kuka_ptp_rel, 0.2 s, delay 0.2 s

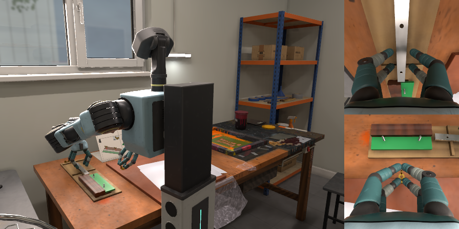R joints 23 46 -58 135 -129 62 -101, 308 1 77, 11 63 -77, 99 -16 1, 0, tips 19 -7 130, 19 7 130, -19 8 131, -19 -8 131. L joints 63 16 -68 64 -117 93 -58, 543 102 42, -7 1 -100, -19 -98 0, 32, tips 19 24 131, 19 -24 131, -19 -24 131, -19 24 131. Torso joints 682. Base. Camera -648 698 574, 66 -73 -21, -74 -67 0

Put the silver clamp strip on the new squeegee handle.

R: PTP_REL {A1 0.02, A2 -0.02, A3 0.00, A4 -0.05, A5 0.03, A6 0.00, A7 -0.02}
L: PTP_REL {A1 -0.19, A2 -0.24, A3 -0.21, A4 -0.72, A5 -0.10, A6 -0.56, A7 -0.33}
L: GRIP(31.9)
